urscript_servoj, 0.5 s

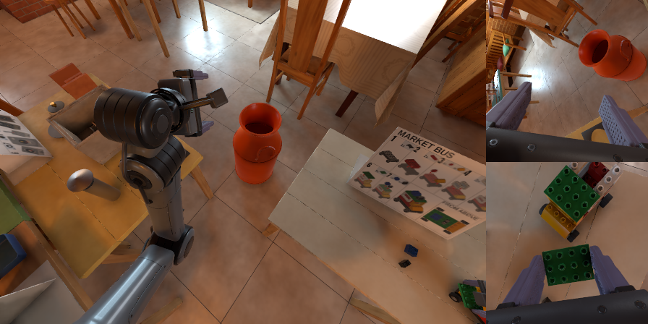R joints 54 121 -107 108 -38 -16 -3, 65 -709 116, -6 -32 -95, -98 20 0, 63. L joints 35 -9 -17 126 5 -110 101, 540 74 481, 74 -27 -61, -64 -2 -77, 94. Torso joints 426. Base. Camera 222 -3 799, 44 -2 -90, -5 -100 0
servoj([0.9396, 2.1092, -1.8654, 1.8924, -0.6588, -0.2728, -0.0437]) # right
rq_move(85) # right
servoj([0.6160, -0.1625, -0.3000, 2.2018, 0.0947, -1.9234, 1.7543]) # left
rq_move(0) # left
set_torso([0.426])
set_base([0.000, 0.000, 0.0000])

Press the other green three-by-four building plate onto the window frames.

servoj([0.9637, 2.1095, -1.8288, 1.6874, -0.8168, -0.1123, 0.1845]) # right
rq_move(112) # right
set_base([0.000, 0.000, -0.0003])
